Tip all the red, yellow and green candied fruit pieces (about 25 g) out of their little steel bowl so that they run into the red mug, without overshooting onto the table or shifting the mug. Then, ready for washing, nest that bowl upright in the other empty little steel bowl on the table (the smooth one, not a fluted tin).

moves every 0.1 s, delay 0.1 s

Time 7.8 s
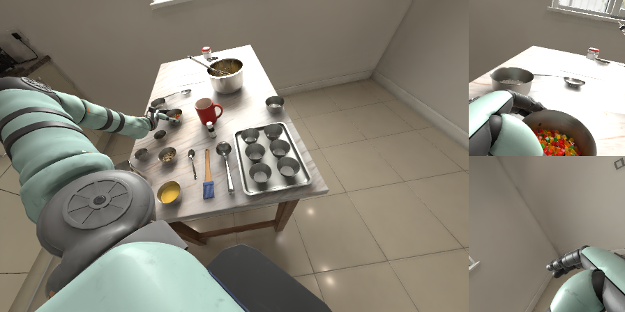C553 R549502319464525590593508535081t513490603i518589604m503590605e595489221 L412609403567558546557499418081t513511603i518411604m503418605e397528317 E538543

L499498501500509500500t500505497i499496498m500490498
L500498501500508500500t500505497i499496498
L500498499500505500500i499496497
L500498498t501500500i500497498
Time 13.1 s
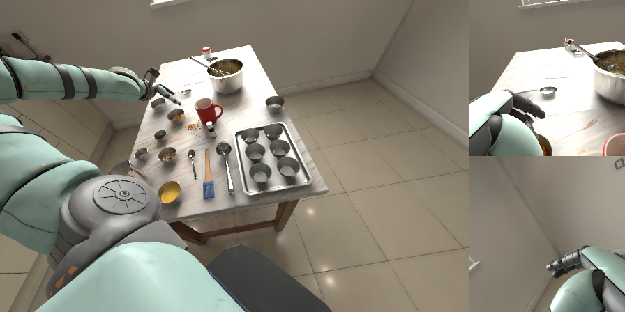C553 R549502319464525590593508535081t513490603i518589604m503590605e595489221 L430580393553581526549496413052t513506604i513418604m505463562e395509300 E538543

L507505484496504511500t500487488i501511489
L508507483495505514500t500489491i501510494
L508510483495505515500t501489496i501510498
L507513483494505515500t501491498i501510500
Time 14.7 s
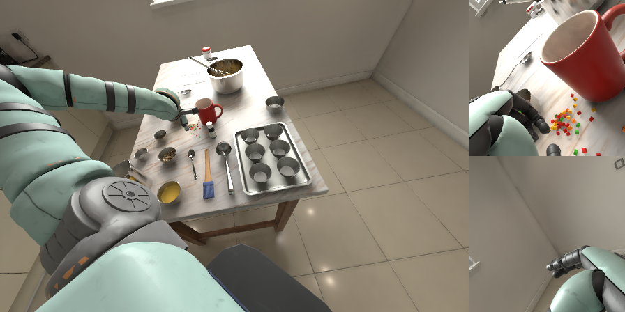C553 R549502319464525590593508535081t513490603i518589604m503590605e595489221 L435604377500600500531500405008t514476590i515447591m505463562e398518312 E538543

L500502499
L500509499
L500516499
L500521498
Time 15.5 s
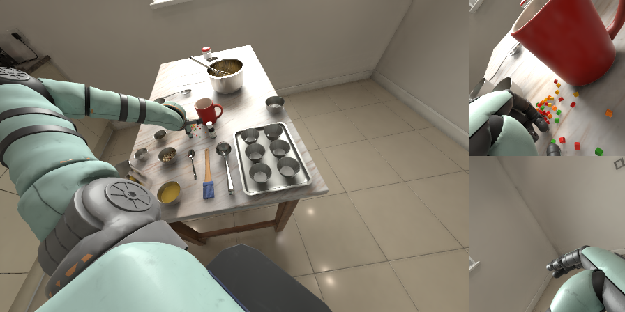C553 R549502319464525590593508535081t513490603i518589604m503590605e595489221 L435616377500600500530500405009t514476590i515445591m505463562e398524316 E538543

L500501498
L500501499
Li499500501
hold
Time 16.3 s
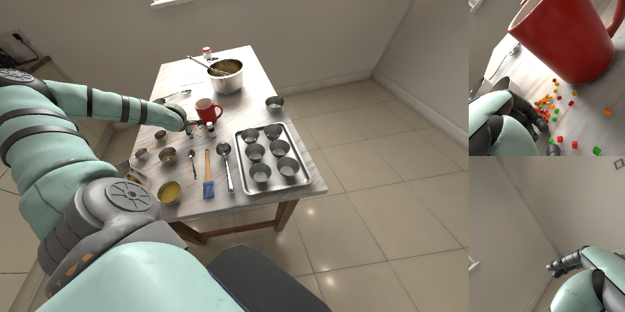C553 R549502319464525590593508535081t513490603i518589604m503590605e595489221 L435617377500600500531501405008t514476590i515446591m505464562e398526317 E538543

Li499499502
hold
Li499498502
hold
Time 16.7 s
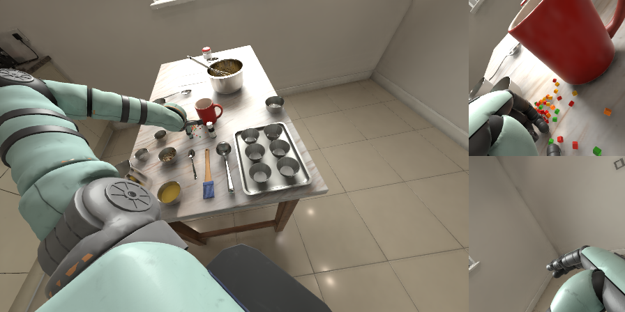C553 R549502319464525590593508535081t513490603i518589604m503590605e595489221 L435617377500600501531501405008t514476591i515446591m505464562e398525317 E538543

hold
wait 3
Lt501500501i499497502
hold
Lt501500500
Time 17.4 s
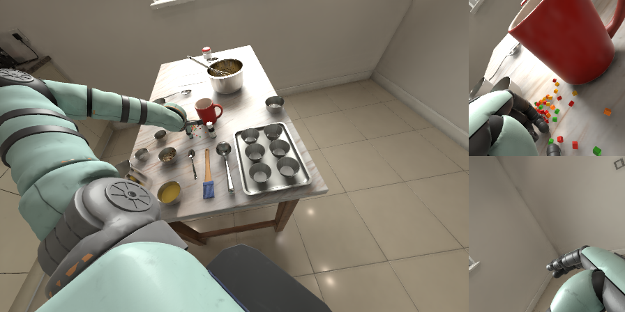C553 R549502319464525590593508535081t513490603i518589604m503590605e595489221 L435616377500600501531501405008t514476591i515446591m505464562e398525317 E538543

hold
hold
Lt500501500i499497502
hold
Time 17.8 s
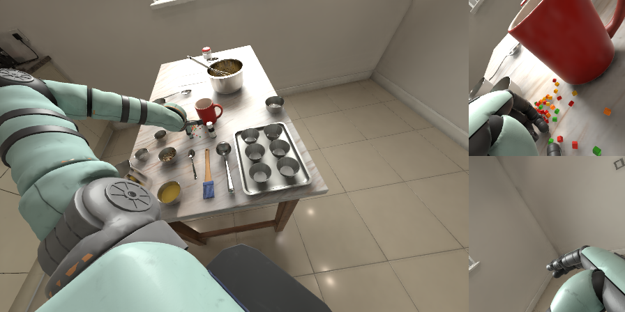C553 R549502319464525590593508535081t513490603i518589604m503590605e595489221 L435617377500600501530501405008t515475590i515446591m505464562e398525317 E538543

hold
hold
Li499496502
hold
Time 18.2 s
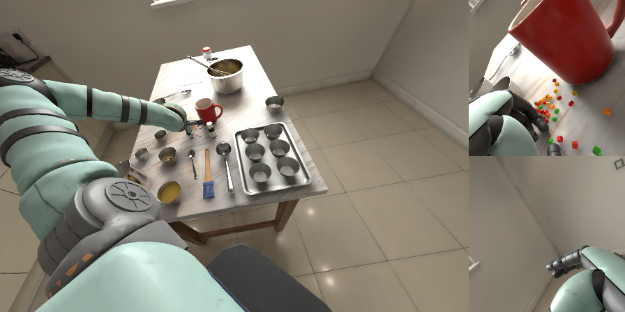C553 R549502319464525590593508535081t513490603i518589604m503590605e595489221 L435617377500600501530501405009t515476590i515446591m505464562e398525317 E538543

hold
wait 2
Li499496503
hold
Lt499501501
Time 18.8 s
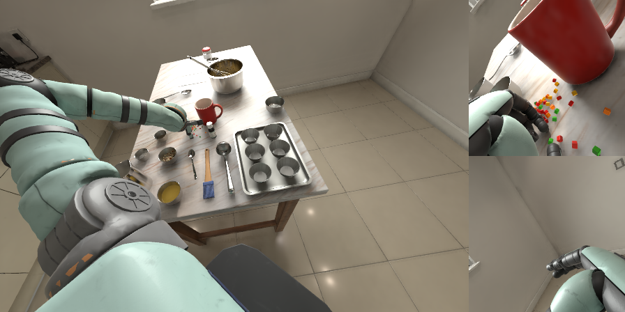C553 R549502319464525590593508535081t513490603i518589604m503590605e595489221 L435617377500600501530501405009t515476590i515446591m505464562e398526317 E538543

hold
Lt499500500
hold
hold
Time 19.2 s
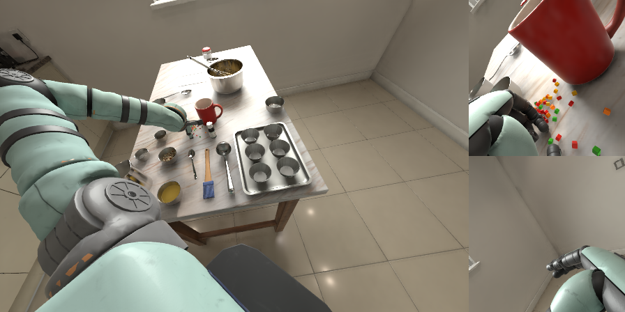C553 R549502319464525590593508535081t513490603i518589604m503590605e595489221 L435616377500600501530501405009t514476591i515446591m505464562e398525317 E538543

hold
L500500499t501496500i500503501
Lt501495500i501504501
Li501505500
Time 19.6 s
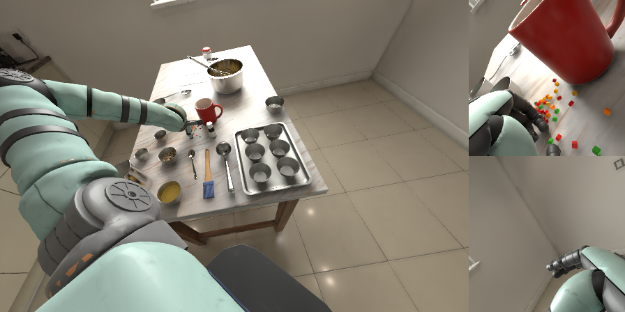C553 R549502319464525590593508535081t513490603i518589604m503590605e595489221 L435616377500600501531501405008t514475591i515446592m505464562e398525317 E538543

L500500498i500505500
hold
Lt500499500
Lt500502500
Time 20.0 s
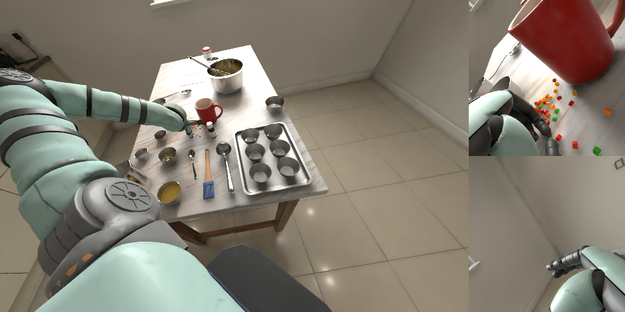C553 R549502319464525590593508535081t513490603i518589604m503590605e595489221 L435617377500600500531500405000t515471590i515452591m505464562e398525317 E538543

Lt500499499i500503499m500500499
Lt500498499i501504499m500500497
Lt500497499
Lt500497499i500503499m500500497
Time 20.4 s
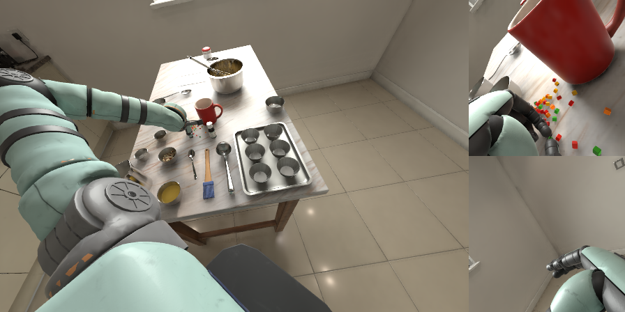C553 R548502319464525590593508535081t513490603i518589604m503590605e595489221 L435617377500600500531500405000t515470590i516455590m505464560e398525317 E538543

Li500502500m500500497
Lt500500501i499496502m500500503
Li499494502
Li499494502
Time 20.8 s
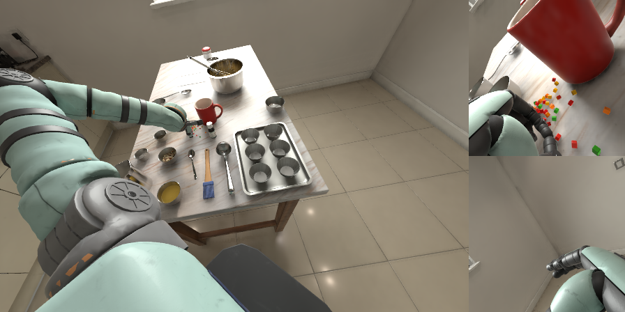C553 R549502319464525590593508535081t513490603i518589604m503590605e595489221 L435617377500600500531500405000t515469590i516455590m505464560e398525317 E538543

Li499495502
Lm500500501
hold
hold
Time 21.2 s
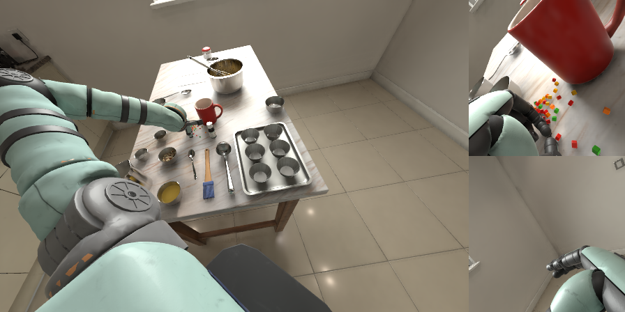C553 R549502319464525590593508535081t513490603i518589604m503590605e595489221 L435617377500600500530500405000t515469590i515452591m505464562e398525317 E538543

hold
hold
Li499497502
Lt500498500i500500501
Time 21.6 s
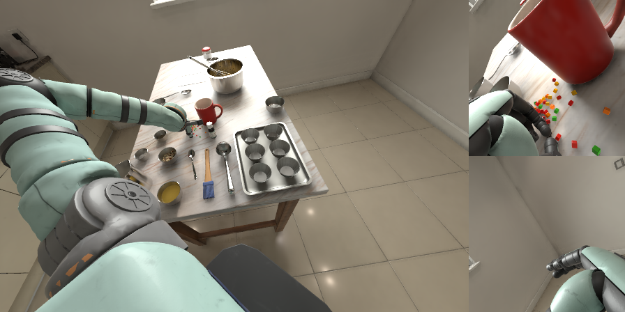C553 R548502319464525590593508535081t513490603i518589604m503590605e595489221 L435617377500600500530500405000t515469590i515452591m505464563e398525317 E538543

L500499499t500495500i500504501
hold
Lt500496500i501504500
Lt500496500i501504499
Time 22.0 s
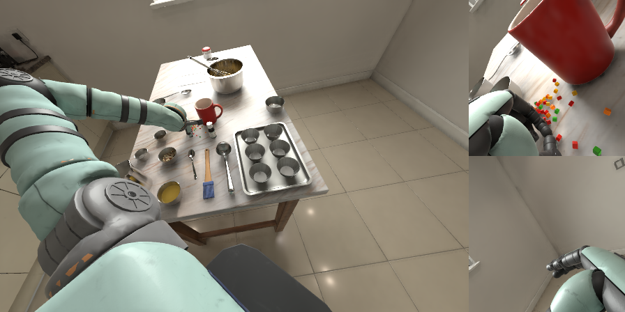C553 R548502319464525590593508535081t513490603i518589604m503590605e595489221 L435616377500600500531500405000t515466590i516455592m505464562e398525317 E538543

L500499498t500496500i501505499
hold
L500498499t500495499
L500498499i500505498
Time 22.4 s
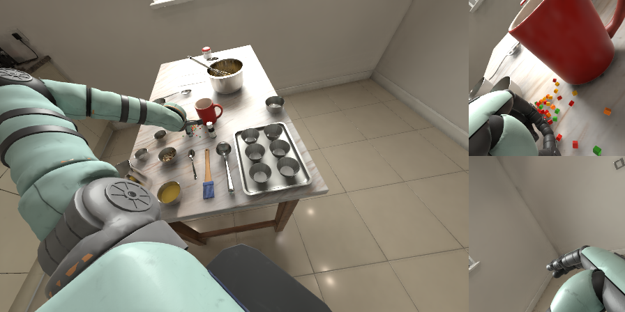C553 R549502319464525590593508535081t513490603i518589604m503590605e595489221 L435616377500600500531500405000t515464591i516456592m505464563e398525317 E538543

L500496499t500498498i500502498
L500493499t501495497i501505497m500500498
L500490499t501497497i501504497m500500497
L500490498t501495497i501506497
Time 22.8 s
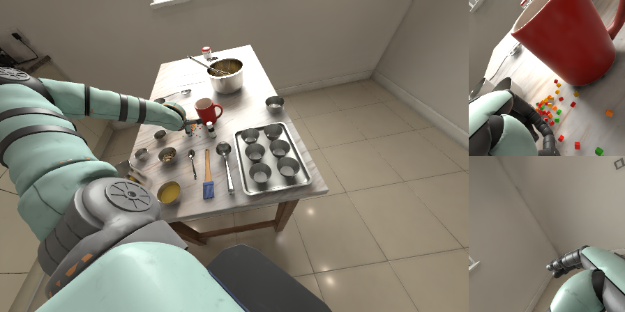C553 R548502319464525590593508535081t513490603i518589604m503590605e595489221 L435615377500600500531500405000t514464591i516456592m505464561e398524316 E538543

L500493498m500500497
L501496499m500500497
Li501505497
Lm500500497
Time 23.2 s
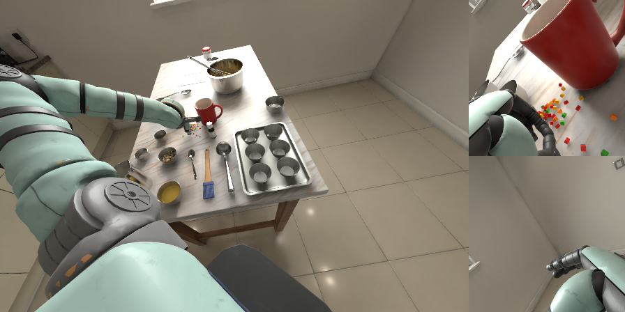C553 R549502319464525590593508535081t513490603i518589604m503590605e595489221 L435613377500600500530500405000t514464591i516456592m505463558e398523315 E538543

Lt501496498i501503498m500499498
Lt501497498m500499500
Lm500500501
Li500503498
Lt500498498i500502498m500500501
L502499498t500503499i500497499m500500503
L504500498t500508500i499492500m500500505
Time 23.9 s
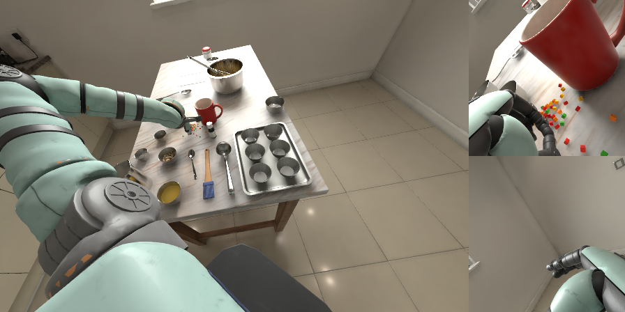C553 R549502319464525590593508535081t513490603i518589604m503590605e595489221 L435613377500600500531500405000t514465591i516456592m505463557e398523315 E538543

L506502497t500510501i499491501
L506504497t500507500m500500503
L503505498i499497500
L501504498
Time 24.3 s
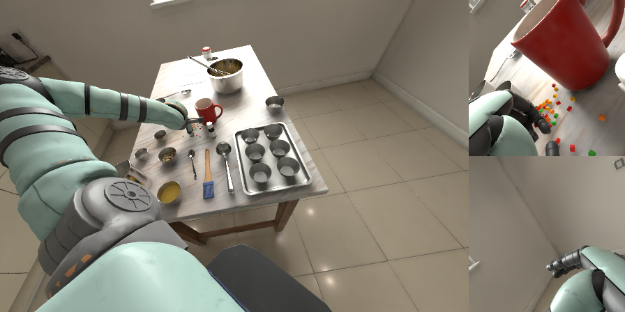C553 R549502319464525590593508535081t513490603i518589604m503590605e595489221 L438614376500600500531500405005t514473591i516447592m505463562e398525316 E538543

L501502499
L500500499t501499500i500501500
hold
L500499498t500499500
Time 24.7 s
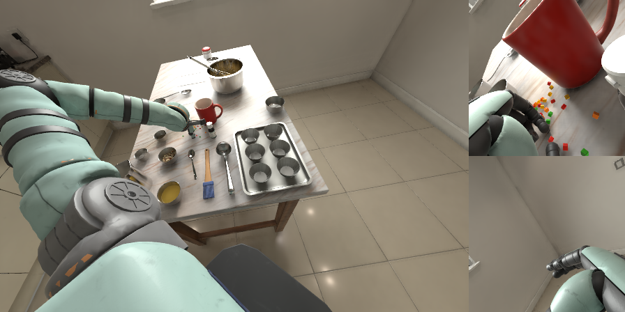C553 R549502319464525590593508535081t513490603i518589604m503590605e595489221 L438616376500600500530500405006t515474590i515447592m505463562e398526317 E538543

hold
hold
hold
hold
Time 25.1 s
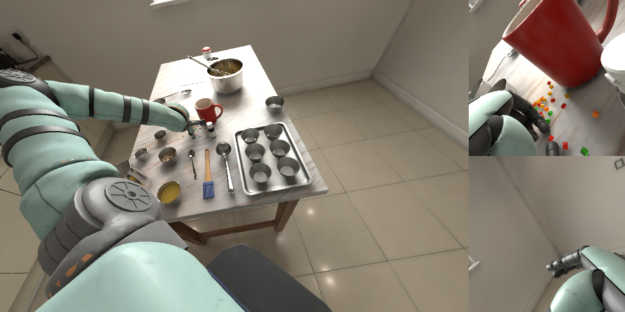C553 R549502319464525590593508535081t513490603i518589604m503590605e595489221 L438616376500600500530500405005t515473590i515448592m505463562e398526317 E538543

Lt500499500i500503500
Lt500496500i500505500
hold
hold
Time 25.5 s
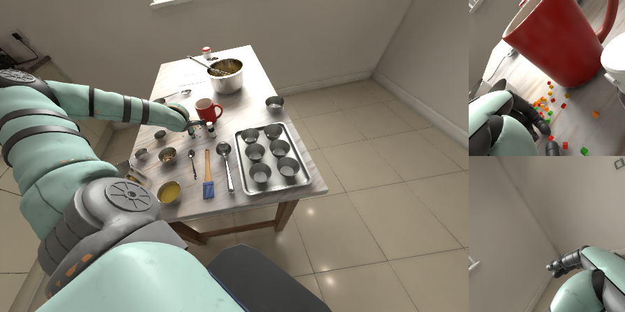C553 R549502319464525590593508535081t513490603i518589604m503590605e595489221 L438616376500600500531500405001t515471590i515451591m505463562e398526317 E538543

Lt501497498i501503498m500500499
Lt500500501i500500501m499500500
Lt500499499i500502499
L500498499t501495497i501506497m500500498
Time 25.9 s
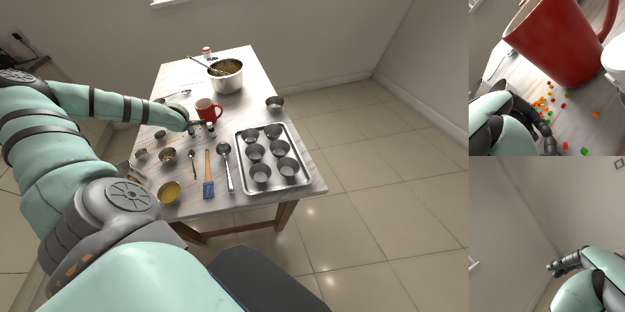C553 R548502319464525590593508535081t513490603i518589604m503590605e595489221 L438616376500600500531500405000t515469590i516454591m505463562e398526317 E538543

L500496499t500500501i500499500m500500501
L500494499i499497502m500500501
L500492499t499502502i499495503
L500490499i500498501
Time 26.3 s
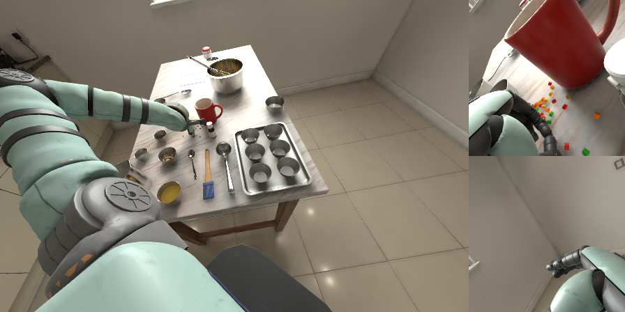C553 R549502319464525590593508535081t513490603i518589604m503590605e595489221 L438615376500600500531500405000t515468591i516453591m505463562e398525317 E538543

L500490498
L501493498
Li500501500
hold
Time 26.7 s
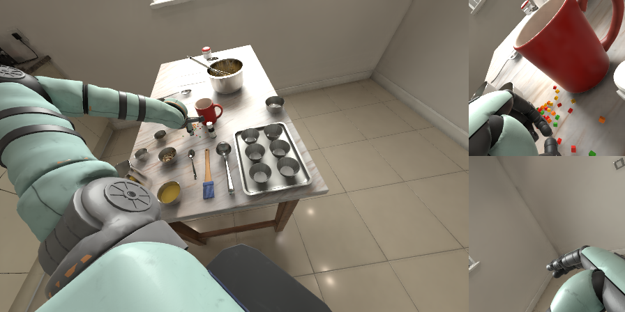C553 R549502319464525590593508535081t513490603i518589604m503590605e595489221 L438612376500600500531500405000t514469591i516452592m505463562e398524316 E538543

hold
hold
L500500499502500501500t500502500i499497500
L500501499504500501500t500504500i499495500
L500503499504500501500
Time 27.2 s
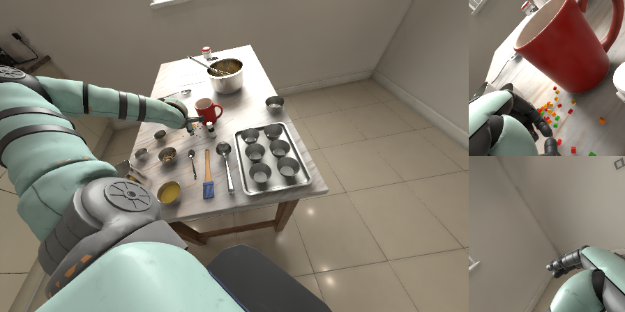C553 R549502319464525590593508535081t513490603i518589604m503590605e595489221 L438613376499600501531501405000t514469591i516452592m505463562e398524316 E538543

L501505499503500501500
L501505499
L500504499
L500503499
